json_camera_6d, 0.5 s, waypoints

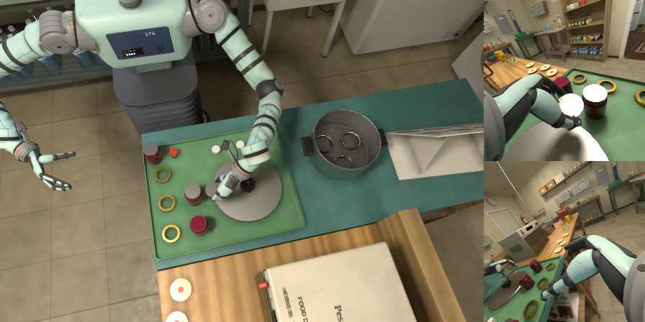R -503 26 944, 95 7 31, 6 92 -39, 81, tips 13 -10 103, 18 89 104, 3 90 105. L -89 93 1020, -51 22 83, 30 -86 41, 32, tips 12 -7 104, 13 -67 105, 5 -37 61. Base. Camera 1085, 3 -39 -92
{"right": {"position": [-0.503, 0.026, 0.944], "rotation": [0.307, -0.386, -0.870, 0.060, 0.920, -0.387], "gripper": 0.081, "thumb": [0.013, -0.010, 0.103], "index": [0.018, 0.089, 0.104], "middle": [0.003, 0.090, 0.105]}, "left": {"position": [-0.089, 0.093, 1.020], "rotation": [-0.804, -0.459, -0.378, 0.298, -0.861, 0.411], "gripper": 0.032, "thumb": [0.012, -0.007, 0.104], "index": [0.013, -0.067, 0.105], "middle": [0.005, -0.037, 0.061]}, "base": [0.000, 0.000, 0.000]}

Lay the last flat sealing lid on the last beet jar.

{"right": {"position": [-0.503, 0.026, 0.945], "rotation": [0.307, -0.386, -0.870, 0.061, 0.920, -0.387], "gripper": 0.081, "thumb": [0.013, -0.010, 0.103], "index": [0.018, 0.089, 0.104], "middle": [0.003, 0.090, 0.105]}, "left": {"position": [-0.130, 0.174, 0.973], "rotation": [-0.850, -0.153, -0.505, -0.091, -0.900, 0.426], "gripper": 0.031, "thumb": [0.012, -0.008, 0.105], "index": [0.013, -0.067, 0.105], "middle": [0.005, -0.037, 0.062]}, "base": [0.000, -0.001, 0.000]}
